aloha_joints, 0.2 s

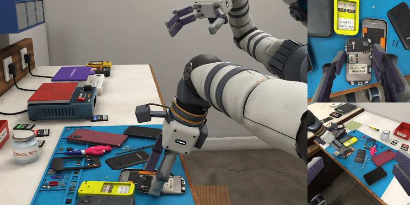R joints 153 88 111 134 119 68 20, 341 -198 280, 63 60 -50, 66 -75 -5, 120. L joints 131 39 86 119 84 72 77, 444 70 32, 32 -23 -92, -12 -97 21, 50. Torso joints 329. Camera 498 662 374, -8 -95 -31, -100 8 0
[2.294, 0.687, 1.502, 2.079, 1.475, 1.260, 1.346, 0.42, 2.676, 1.528, 1.940, 2.337, 2.074, 1.179, 0.348, 1.00, 0.329]

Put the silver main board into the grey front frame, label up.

[2.326, 0.625, 1.511, 2.043, 1.502, 1.305, 1.356, 0.31, 2.676, 1.529, 1.940, 2.336, 2.075, 1.180, 0.347, 1.00, 0.329]
